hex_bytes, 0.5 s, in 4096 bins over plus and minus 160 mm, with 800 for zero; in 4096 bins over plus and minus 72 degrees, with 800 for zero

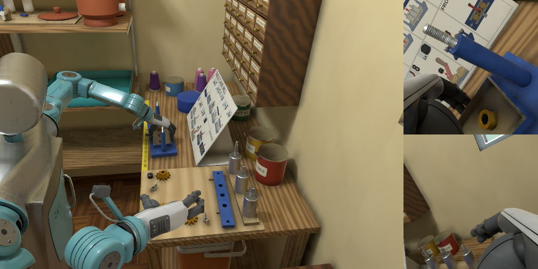R -56 468 479, -3 40 92, 100 -2 4, 96, tips 15 -12 123, 21 106 124, 4 106 125. L -163 736 1137, -7 95 29, -98 0 -22, 74, tips 15 -2 125, 21 -91 125, 4 -91 125. Base. Camera 1616, 1 54 84, 100 -3 0

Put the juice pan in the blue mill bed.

8008008008008008000008008008008008008008008008008057FE806800800800074803A2D81C82F63580581D6D8806800800800
